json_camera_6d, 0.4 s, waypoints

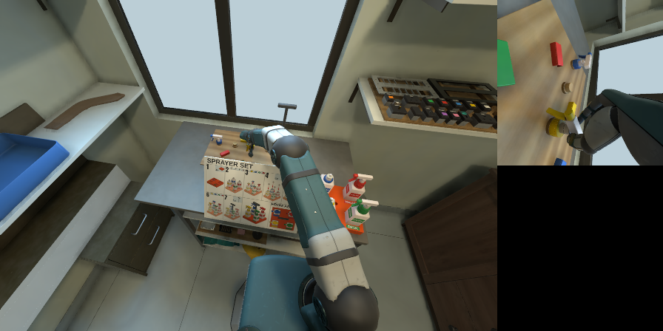R 14 -141 1066, 35 15 92, -78 -49 38, 11, tips 15 29 124, 15 66 125, 6 43 74. Base. Camera 825, 0 -61 -79
{"arm": {"position": [0.014, -0.141, 1.066], "rotation": [-0.512, 0.857, 0.056, -0.783, -0.493, 0.380], "gripper": 0.011, "thumb": [0.015, 0.029, 0.124], "index": [0.015, 0.066, 0.125], "middle": [0.006, 0.043, 0.074]}, "base": [0.000, 0.000, 0.000]}

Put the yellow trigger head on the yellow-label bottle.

{"arm": {"position": [0.013, -0.142, 1.066], "rotation": [-0.511, 0.858, 0.056, -0.784, -0.492, 0.379], "gripper": 0.004, "thumb": [0.015, 0.033, 0.124], "index": [0.015, 0.062, 0.125], "middle": [0.006, 0.044, 0.074]}, "base": [0.000, 0.000, -0.001]}
